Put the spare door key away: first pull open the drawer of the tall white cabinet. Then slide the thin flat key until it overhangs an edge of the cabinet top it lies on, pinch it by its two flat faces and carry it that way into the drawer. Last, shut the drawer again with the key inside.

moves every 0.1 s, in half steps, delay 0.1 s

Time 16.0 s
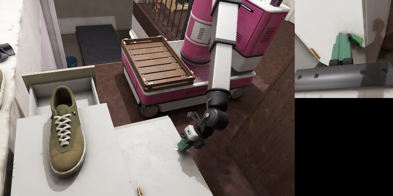C545 R556687362450586487583551523000e583632391

R494498501
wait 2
R500500500
R500506500
hold
R498502502
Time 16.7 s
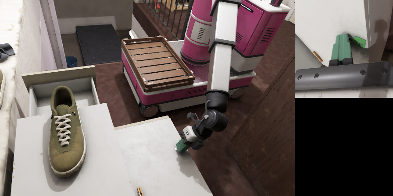C545 R554687362450586488584551520000e582633389

R500502502
hold
R502502500
R502504500500498500500
R506506499500492500500
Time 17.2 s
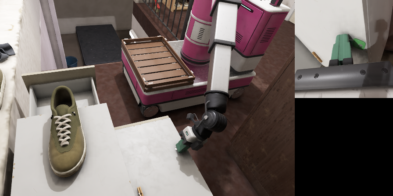C545 R554688362450586488583552520000e582634389

R510506500500488498500
R512506500500486498500
R514506498500484498500
R516506498500484500500
R516506498500484498500
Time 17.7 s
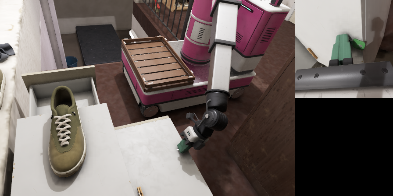C545 R556688362451586483581552528000e583634391

R514504498500484498500
R512504498498488498500
R508506499498492498500
R504506499500496498500
hold
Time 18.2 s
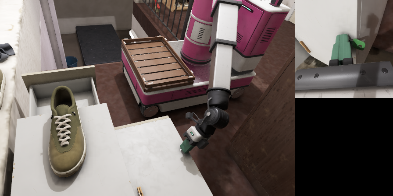C545 R559688362453585477577552537000e585634394

hold
R502484500498500502500
R508472503497500506500
R519468507491502519500
R531472511485504534540
